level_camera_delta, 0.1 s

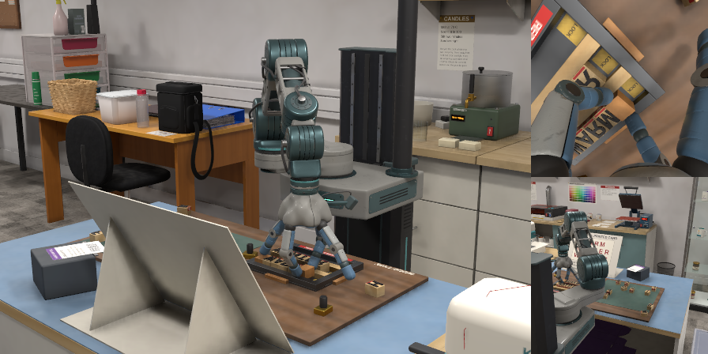R 78 539 1406, 1 100 -2, -68 -1 -73, 29, tips 0 -24 157, 116 0 145, 0 24 158, -116 0 145. Base. Camera 585, 0 24 97, 100 1 0

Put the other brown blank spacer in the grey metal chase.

R500500501500500500485t500502499i500500500m500496498r500500500
